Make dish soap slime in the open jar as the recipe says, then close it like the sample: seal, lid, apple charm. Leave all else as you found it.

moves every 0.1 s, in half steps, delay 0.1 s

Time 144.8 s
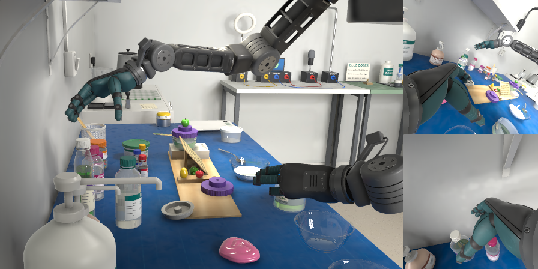C514 R439547480488571430402501518096t515487623i521606624m504606625r488607621e543516564 L545571445491546588599510505096t515511623i523396625m506395625r489460574e650511383

Lr501500496
hold
hold
hold
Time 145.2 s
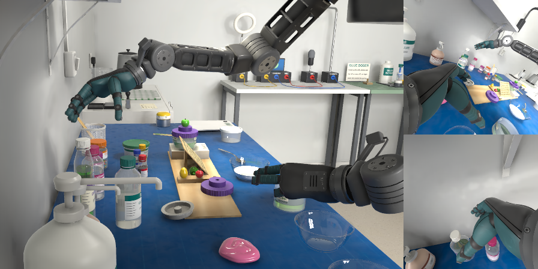C514 R439547480488571430402501518096t515487623i521606624m504606625r488607621e543516564 L545571445491546588599510505096t515512623i524394624m507394625r490460567e650511383

hold
hold
hold
hold
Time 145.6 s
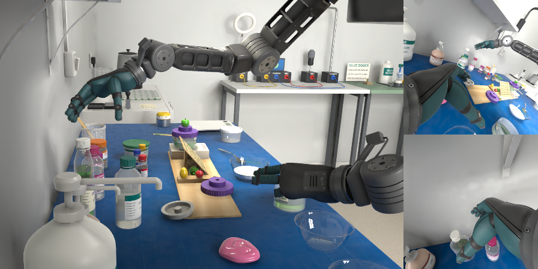C514 R439547480488571430402501518096t515487623i521606624m504606625r488607621e543516564 L545571445491546588599510505096t515512623i524394624m507394625r490460567e650511383

hold
hold
hold
hold
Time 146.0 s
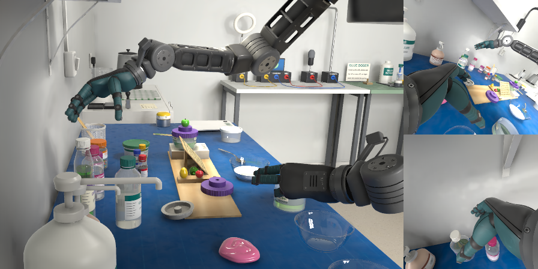C514 R439547480488571430402501518096t515487623i521606624m504606625r488607621e543516564 L545571445491546588599510505096t515512623i524394624m507394625r490460567e650511383

hold
hold
hold
hold
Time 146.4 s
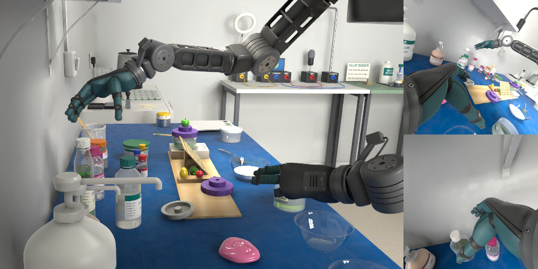C514 R439547480488571430402501518096t515487623i521606624m504606625r488607621e543516564 L545571445491546588599510505096t515512623i524394624m507394625r490460567e650511383

hold
hold
hold
hold
